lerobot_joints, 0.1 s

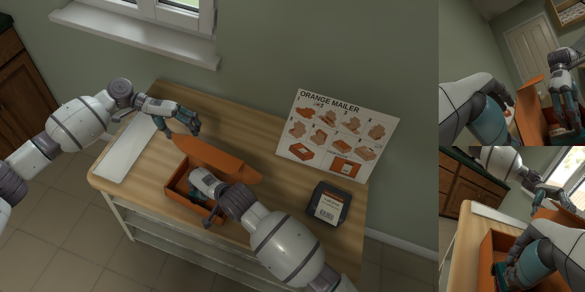R joints 74 44 -71 115 52 -41 14, 643 21 893, 14 22 -96, 54 80 26, 6, tips 22 45 153, 30 71 155, 6 72 154. L joints 74 39 -48 73 132 -67 -67, 779 121 993, -9 -66 -75, -20 75 -63, 69, tips 21 -13 153, 30 -103 155, 5 -103 155. Torso joints 484. Base. Camera 224 -156 1823, 55 15 -82, 34 -94 6
{"right_j1.pos": 74.5, "right_j2.pos": 44.2, "right_j3.pos": -71.3, "right_j4.pos": 114.5, "right_j5.pos": 51.6, "right_j6.pos": -41.2, "right_j7.pos": 13.8, "right_grip.pos": 5, "right_thumb_x.pos": 21.7, "right_thumb_y.pos": 45.3, "right_thumb_z.pos": 152.7, "right_index_x.pos": 30.0, "right_index_y.pos": 71.0, "right_index_z.pos": 154.8, "right_middle_x.pos": 6.1, "right_middle_y.pos": 71.6, "right_middle_z.pos": 154.1, "left_j1.pos": 73.7, "left_j2.pos": 39.0, "left_j3.pos": -48.0, "left_j4.pos": 73.4, "left_j5.pos": 131.8, "left_j6.pos": -66.8, "left_j7.pos": -67.4, "left_grip.pos": 58, "left_thumb_x.pos": 21.1, "left_thumb_y.pos": -13.1, "left_thumb_z.pos": 153.4, "left_index_x.pos": 29.7, "left_index_y.pos": -102.9, "left_index_z.pos": 154.8, "left_middle_x.pos": 5.3, "left_middle_y.pos": -102.5, "left_middle_z.pos": 155.0, "t1.pos": 483.9, "forward.pos": 0.0, "left.pos": 0.0, "turn_left.pos": 0.0}

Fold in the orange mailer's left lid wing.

{"right_j1.pos": 73.8, "right_j2.pos": 44.1, "right_j3.pos": -71.6, "right_j4.pos": 113.8, "right_j5.pos": 51.1, "right_j6.pos": -40.4, "right_j7.pos": 13.4, "right_grip.pos": 18, "right_thumb_x.pos": 19.5, "right_thumb_y.pos": 29.1, "right_thumb_z.pos": 155.8, "right_index_x.pos": 30.0, "right_index_y.pos": 71.5, "right_index_z.pos": 154.1, "right_middle_x.pos": 6.1, "right_middle_y.pos": 71.7, "right_middle_z.pos": 154.2, "left_j1.pos": 70.3, "left_j2.pos": 42.9, "left_j3.pos": -48.4, "left_j4.pos": 80.0, "left_j5.pos": 132.9, "left_j6.pos": -59.7, "left_j7.pos": -61.8, "left_grip.pos": 58, "left_thumb_x.pos": 21.5, "left_thumb_y.pos": -12.8, "left_thumb_z.pos": 153.4, "left_index_x.pos": 29.6, "left_index_y.pos": -102.8, "left_index_z.pos": 154.8, "left_middle_x.pos": 5.3, "left_middle_y.pos": -102.1, "left_middle_z.pos": 154.6, "t1.pos": 483.7, "forward.pos": -0.1, "left.pos": 0.0, "turn_left.pos": 0.0}
